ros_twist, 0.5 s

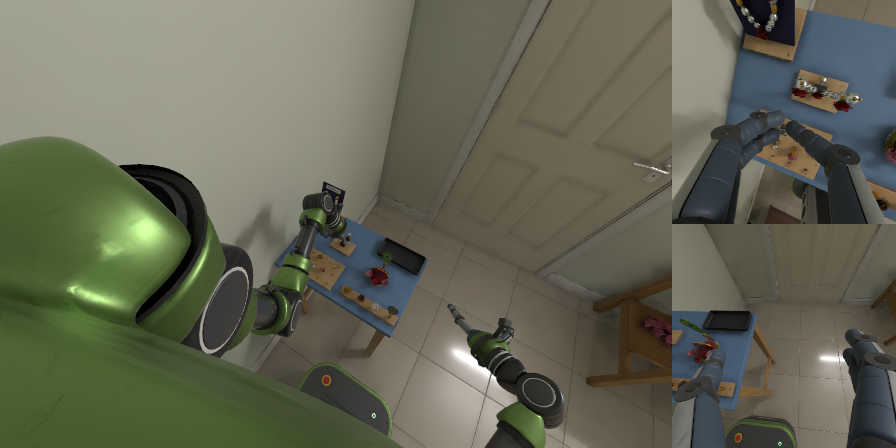R 465 -189 275, 76 11 -64, 14 -99 0, 126, tips 0 -75 146, 12 74 147, -12 74 147. L 543 353 148, 15 26 -95, 20 -95 -23, 3, tips 0 10 146, 12 -8 146, -12 -12 147. Base. Head 32 56. Camera 92 39 1024, 47 30 -83, 54 -84 0

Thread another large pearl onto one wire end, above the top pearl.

right_twist: {linear: {x: 0.000, y: 0.001, z: 0.000}, angular: {x: 0.00, y: 0.00, z: 0.00}}
right_gripper: {position: 0.126}
right_thumb: {thumb_x: 0.000, thumb_y: 0.000, thumb_z: 0.000}
right_index: {index_x: 0.000, index_y: 0.000, index_z: 0.000}
right_middle: {middle_x: 0.000, middle_y: 0.000, middle_z: 0.000}
left_twist: {linear: {x: 0.080, y: -0.004, z: 0.033}, angular: {x: -0.18, y: 0.04, z: -0.64}}
left_gripper: {position: 0.000}
left_thumb: {thumb_x: 0.000, thumb_y: 0.000, thumb_z: 0.000}
left_index: {index_x: 0.000, index_y: 0.000, index_z: 0.000}
left_middle: {middle_x: 0.000, middle_y: 0.000, middle_z: 0.000}
cmd_vel: {linear: {x: 0.000, y: 0.000}, angular: {z: 0.000}}
head: {pan: 0.00, tilt: 0.00}
